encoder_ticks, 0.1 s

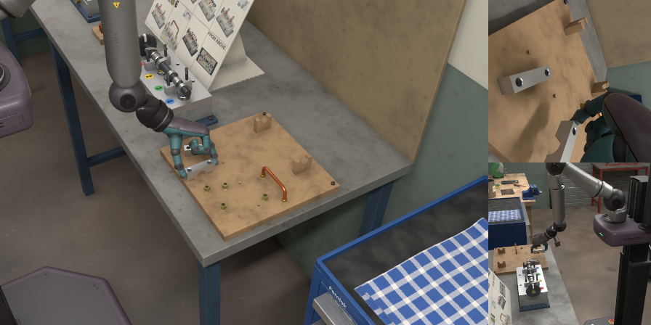R joints 10 59 -14 123 4 -45 -27, 441 -209 44, 0 -50 -87, 100 0 0, 44, tips 15 7 125, 15 88 126, 7 44 64, -10 41 57, -22 41 52. Torso joints 854. Base. Camera -12 -1066 971, 41 60 -69, 84 -53 3
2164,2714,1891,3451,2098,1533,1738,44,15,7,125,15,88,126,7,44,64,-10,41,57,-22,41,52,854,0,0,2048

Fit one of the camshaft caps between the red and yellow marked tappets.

2162,2700,1889,3456,2097,1542,1737,29,16,26,123,16,70,125,7,45,63,-11,42,56,-21,41,52,854,0,0,2048
